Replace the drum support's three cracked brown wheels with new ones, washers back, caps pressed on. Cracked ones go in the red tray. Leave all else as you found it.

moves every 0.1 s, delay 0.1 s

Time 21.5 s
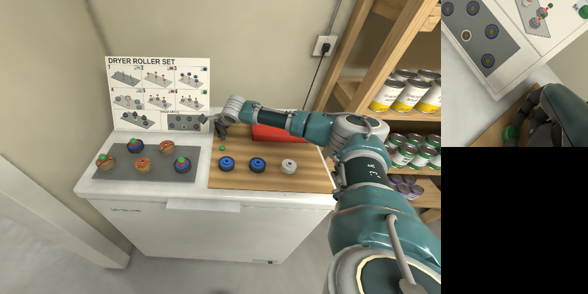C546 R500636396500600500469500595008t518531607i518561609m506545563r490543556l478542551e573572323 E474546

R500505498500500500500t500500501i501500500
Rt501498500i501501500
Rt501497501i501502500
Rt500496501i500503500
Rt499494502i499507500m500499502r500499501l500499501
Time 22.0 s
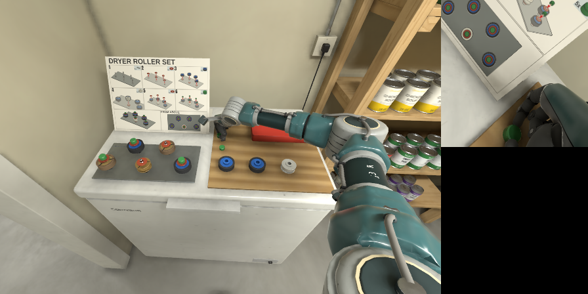C546 R500638396500600500469500595011t518528607i519564609m506545563r490543556l478542551e573573323 E474546

Rt498492500i498508499m500499505r500499502l501497503
Rt499496500m500500506r500498506l500499504
Rt500499499i499502499m500500506r500499504l501498504
Rm500500506r500499507l501499506
Rm500499505
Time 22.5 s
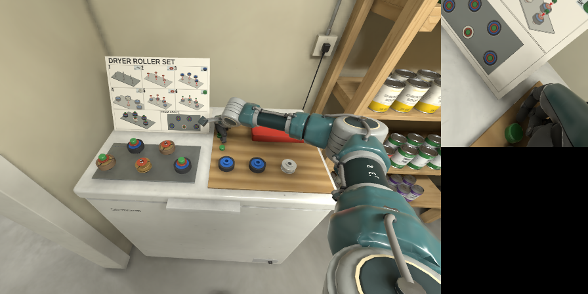C546 R500638396500600500469500595020t517523607i517571608m506544571r490541561l478539556e573573323 E474546

Rr500499504
hold
Rm500500501
R499497499r500500501l500500501
R499485499
R498470498e503487501
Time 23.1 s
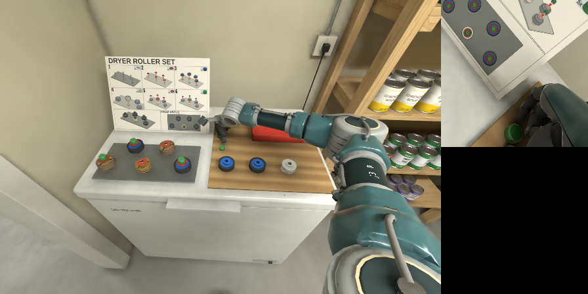C546 R500636396500600500469500595019t517523607i517571608m506544574r490540566l478539560e573572323 E474546

R495457495e501482503
R488452493
R476457488
R464468483
R456482480
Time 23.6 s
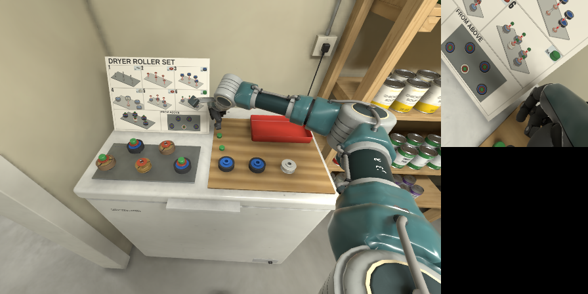C546 R490615392500600500469500595019t517523607i517571608m506544574r490540566l478539560e570565326 E474546

R452493478e470499512
R451498478e466500512
R450499477e463501511
R451500477e463502509
R450500477
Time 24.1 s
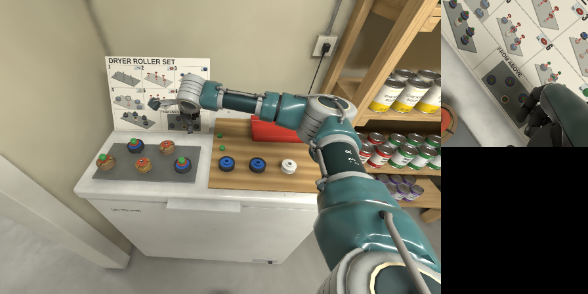C546 R465613380500600500469500595019t517523607i517571608m506544574r490540566l478539560e553565331 E474546

R451500478
R450499477
R451499477
R450499477e455499499
R451500477e453497497
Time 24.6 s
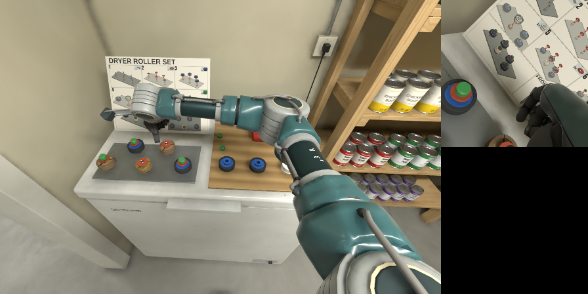C546 R439613369500600500469500595019t517523607i517571608m506544574r490540566l478539560e530566333 E474546

R451499477500500500500
R451500477
R450500478
R450501478
R452503478e453499480
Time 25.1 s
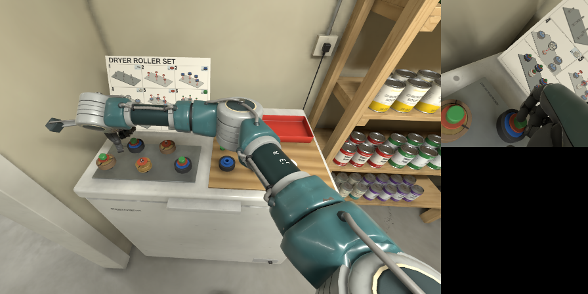C546 R413613358500600500469500595019t517523607i517571608m506544574r490540566l478539560e505566327 E474546

R462510481e464500482
R475515487e475504486
R488512494e487508491
Re494505496
hold
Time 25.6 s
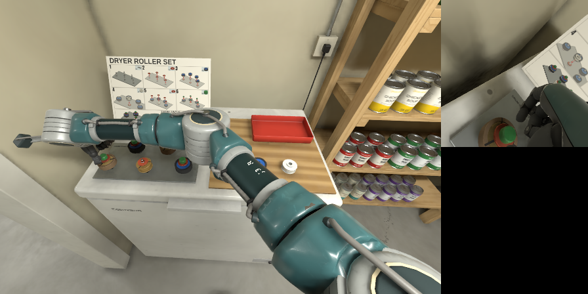C546 R401619353500600500469500595019t517523607i517571608m506544574r490540566l478539560e493568321 E474546

hold
hold
hold
R500506500t500505500i500495500
R500512502
R500514502i500495500
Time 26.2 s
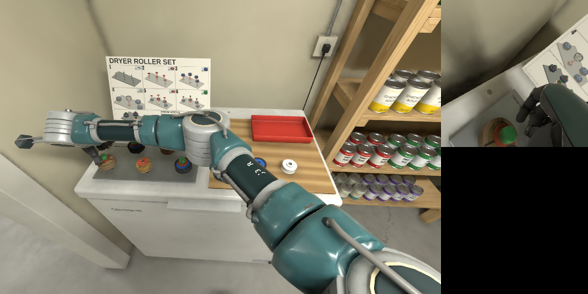C546 R401621353500600500469500595014t517526607i517568608m506544574r490540566l478539560e493569321 E474546

R500510500i500495500
R500505499i500495500
Rt501501500i501495500
Rt500503500i500499500
Rt500504500
Rt500503498i501496498r500500499l501500499
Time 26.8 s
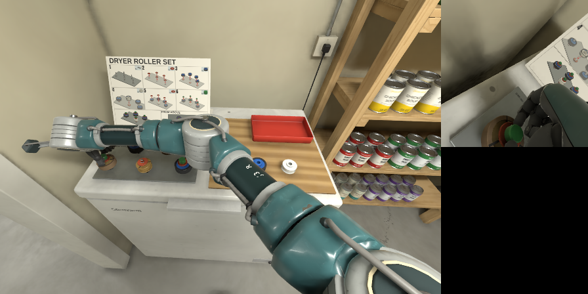C546 R401624354500600500469500595009t517530607i518564608m506544574r490540566l478539560e493571320 E474546

Rt501509495i502488494m500500497r500500497l501501498
Rt502515492i504483490l501500497
Rt502516492i504483490m500500497r500500497
Rt502517492i504482490m500500497r500500497l501500497
R500495498m500500497
R501490498m500500497r500500497l501501498
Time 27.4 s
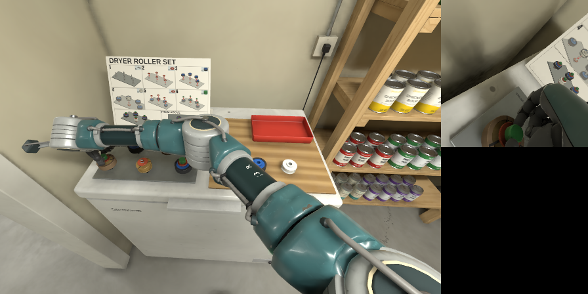C546 R401624354500600500469500595007t518531606i518562608m506544570r490540562l479539556e493570320 E474546

R504483499m500500497r500500497l500500498
R511478500
R528485503i504482488m500500497r500501497l500500498e527492515
R544492507e544495521
R554496509m500500497l500501498
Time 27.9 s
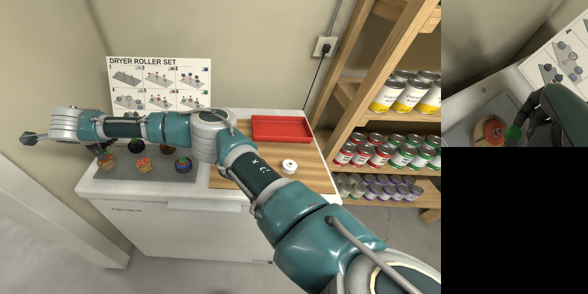C546 R409617355500600501469499595007t518531607i518562609m506544566r490541558l479539553e504567327 E474546

R556498509
R556500508m500501498r500501499l500501499
R555500508e554499509
R555500508
R555500508t501516491r500501499l500501499
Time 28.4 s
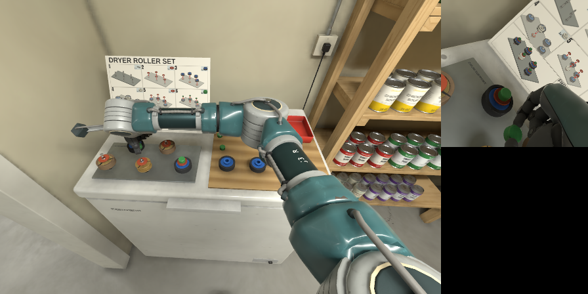C546 R438615360500600500469499595007t518531607i518562609m506545563r490542557l478541551e533567333 E474546

R555501507
R554500508e554498494
R554500508e552495491
R554499508e550495488
R554500508e552496484
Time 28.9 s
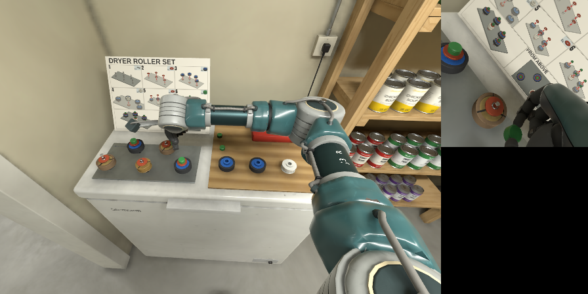C546 R467616365500600500469500595007t518531606i518562609m506545563r490542556l478542550e560566329 E474546

R554499508
R554499508
R554500508
R554502508
R552506507
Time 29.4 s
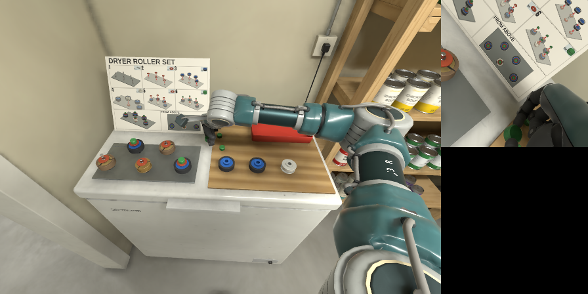C546 R495616370500600500469500595007t518531606i518562609m506545563r490542556l478542550e585564318 E474546

R545519506
R535532505
R520541503e508504492
R507541501
R500531499
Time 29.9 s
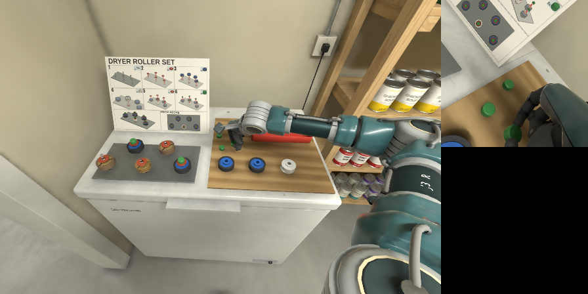C546 R513631373500600499469501595007t518531606i518562609m506545563r490542556l478542550e593565311 E474546

R499520498t500512494i503485491
Rt500504498i501495497
Rt500499500i499500500
Rt500498500i499501500
R500500499t500497500i499502500
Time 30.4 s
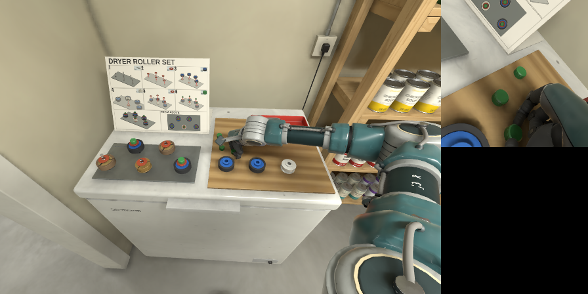C546 R514638373500600500469500595009t518530606i518563609m506545563r490542556l478542550e592567311 E474546

R500500499t500497501i500502500
Rt499494501i499507499m500500502r500499502l500499501
Rt499494500i499508499m500499506r500497503l501497503
Rt499497499i500505499m500498507r500498506l500499504
Rm500499507l500499503
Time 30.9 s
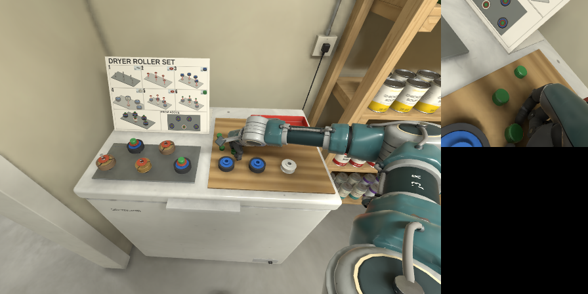C546 R514638373500600500469501595019t517523607i517570608m506544566r490540558l478540552e592567311 E474546

Rm500500506r500500503l500500506
Rr500500502
Rr500500502l501500504
Rm500500501r500500502
Rr500500502
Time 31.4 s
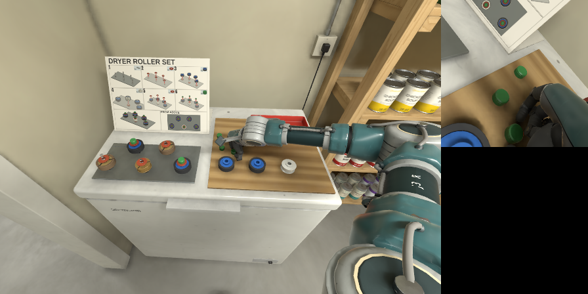C546 R514638373500600500469500595019t517523606i517571608m506543574r490540564l479539559e592567311 E474546

R500497499r500500502
R500485499
R500472498
R499463498
R499464498
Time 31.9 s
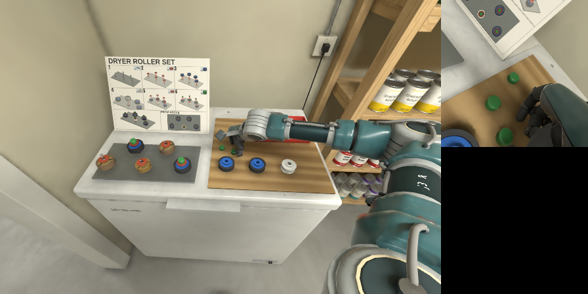C546 R514628373500600500469500595019t517523606i517571608m506543574r490540566l479539559e594565310 E474546

R499477499
R500491499
hold
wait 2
Rt500498504i499504506m500500505
Rt500489514i500514515m499502521
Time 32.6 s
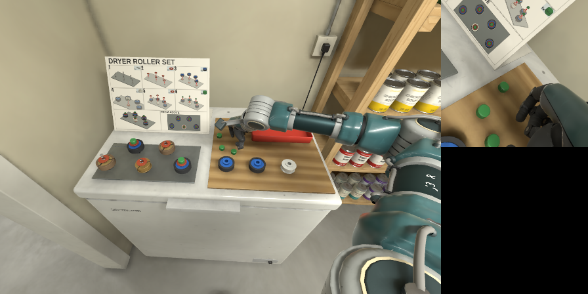C546 R514622373500600500469500595019t517523606i517571608m506543574r490540566l479539559e594563310 E474546

Rt500477518i503527517m498522542
Rt499469512i506528509m499555544
Rt500476504i506519501m501554529
Rt498487499i504508499m502542509
Rt498494499m501519501
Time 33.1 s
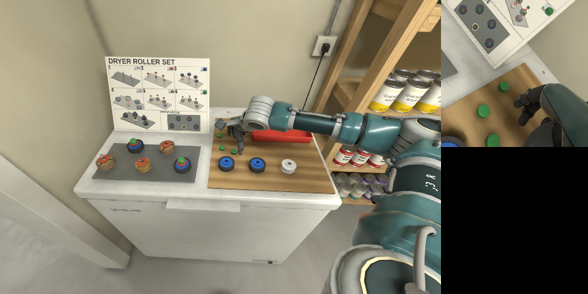C546 R514622373500600500469500595093t517491624i522604624m505594625r490540566l479539559e594563310 E474546

Ri501501500m500508500
Rm500503500
R497493498t500510501i500495501m500494499
R491480497t500513501i500490501m500488499
R479472495t500515501i500488501m500488500
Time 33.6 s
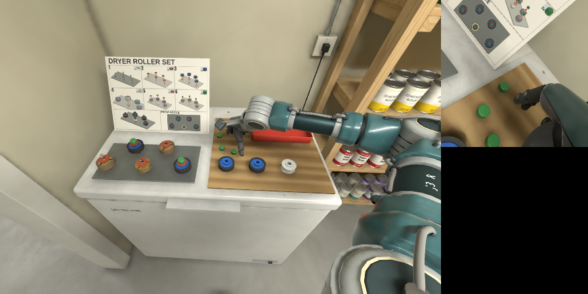C546 R513621373500600499469501595095t515493624i523603625m506603625r490540566l479539559e594563310 E474546

R463475492t500513500i500488500m500488500e479496519
R450484491t500513500i500489500m500487500
R444493490t500513500i500489500m500488500
R443498489t500506500i500489500m500488500
R443499489t500504500i500496500m500495500
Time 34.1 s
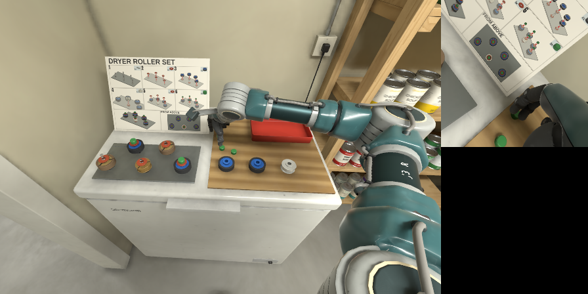C546 R491612369500600499469501595055t515513624i523584626m506583625r490540566l479539559e576563323 E474546

R443499489t500503500i500495500m500496500e451502522
R443499489t500502500i500499500m500499500
R444499490t500506500i500496500m500497500r500500499l500500499
R444500489t500499500i500499500m501500500r500500501l500500501
R443500489t500504500i500497500m500498500r499500500l500500499e447501508
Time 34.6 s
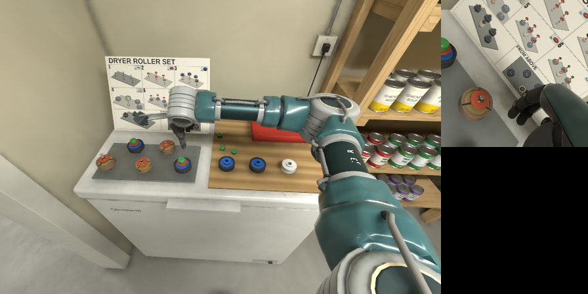C546 R461612364500600499469501595044t515518624i523578626m506577625r490540565l479539559e549565332 E474546

R443499489t500498500i500499500m501500500r500500501l500500501e445498505
R443499489
R444500489t500498500m500501500
R444499490
R443499489
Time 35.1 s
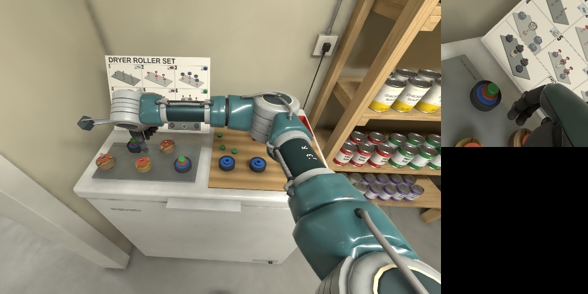C546 R432611359500600499469501595045t515517624i523576626m507577625r490540566l479539560e520564332 E474546

R443500489e443499484
R443502489e445496480
R451508491t500505500i500494500m500495500
R465518493
R480524496t500505500i500494500
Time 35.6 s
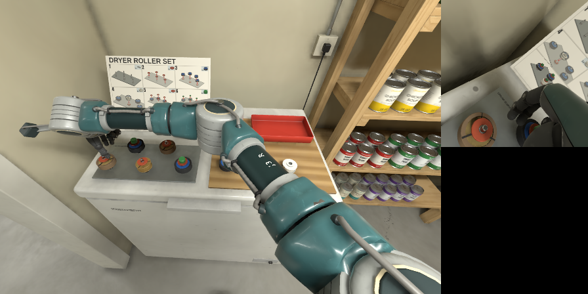C546 R404614354501600500469501595041t515519624i523573626m506575625r490540566l479539560e495565322 E474546

R492522498t500504500i500494500m500495500
R499515499t500504500i500494500
Rt500504500i500494500m500495500
R501502499t500501500m500495500
Rt500499500i500499499m500495500
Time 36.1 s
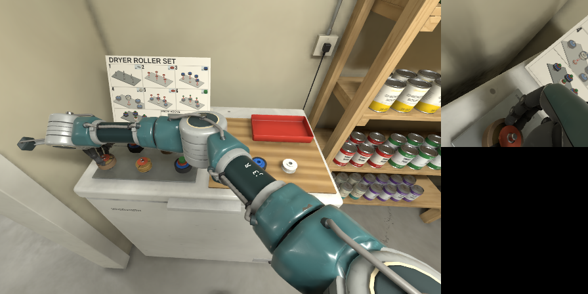C546 R401622354500600500469500595028t515524625i524566626m506568625r490540566l479539560e492569320 E474546

Rt500503499i500497499m500500499
Rt500509498i500495499m500499499r500500499l500500499
Rt501513498i499494499m500498499r500500497l501500497
Rt501513497i499493498m500495498
Rr500500497
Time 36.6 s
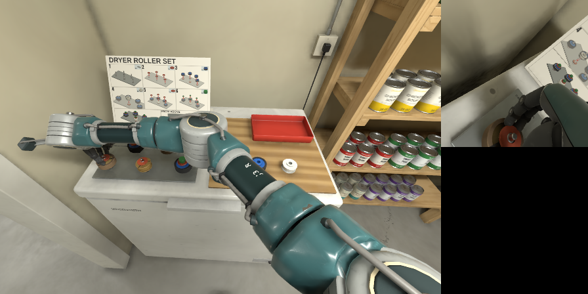C546 R401622354500600500469500595026t515525624i524565626m506567625r490540564l479539558e492569320 E474546

R501496499r500500497l501500497
R501488499
R505477499r500500497
R514469499t500511498r500500497l500500498
R528469500e528485516
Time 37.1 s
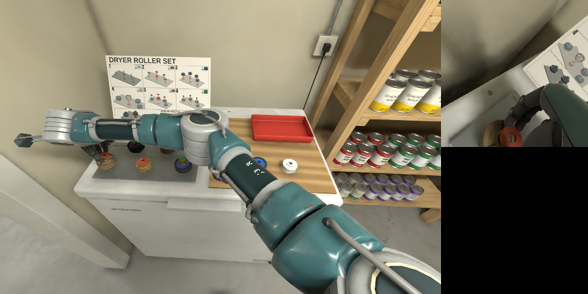C546 R402616354500600500469500595025t516526624i524564625m506567624r491540560l480539555e495565322 E474546

R544480500r499501497l500500498e544489521
R554491500
R557499500
R556500500r500501499l500501499
R556500500
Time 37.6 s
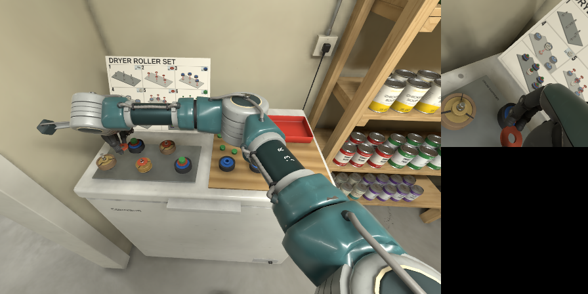C546 R426609354500600500469499595025t515526624i524564625m506567625r490540557l479540552e521564332 E474546

R556500499e556501505
R557500499r500502499l500501499e555499501
R557501499e556499497
R556500500e555498494
R556500500e555497490
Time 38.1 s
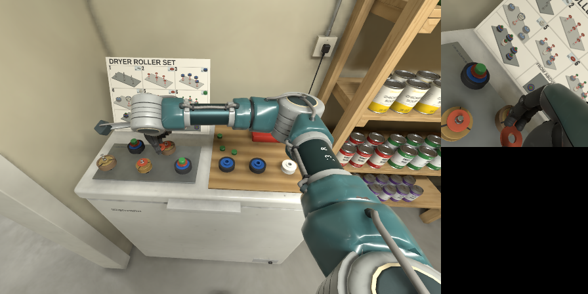C546 R456610355500600500469500595025t515526624i524564625m506567625r490542556l478541551e551565332 E474546

R555500499
R555499499
R555500499
R556500500
R555501500
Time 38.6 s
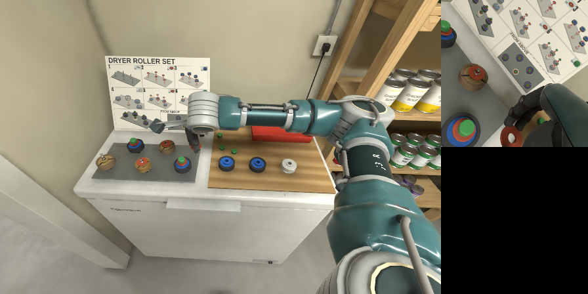C546 R485609355500600500469500595025t515526624i524564625m506567625r490543556l478541551e579562322 E474546

R550506500
R538513499e534495473
R523515499
R509508499
hold
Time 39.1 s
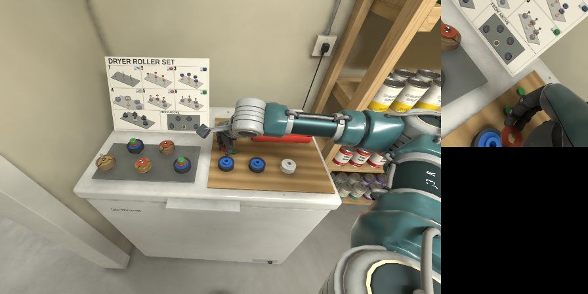C546 R505614356500600500469500595025t515526624i524564625m506567625r490543556l478541551e594561311 E474546

hold
hold
R498510498
R497521498
R497527498
